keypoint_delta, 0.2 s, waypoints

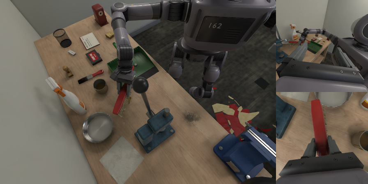R -108 617 329, -14 89 -45, -96 0 28, 40. L 433 333 366, -88 7 46, 46 -2 89, 94. Camera 692, -5 88 47, 100 6 0

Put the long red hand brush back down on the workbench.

R550498502479501502501500502 L501500500
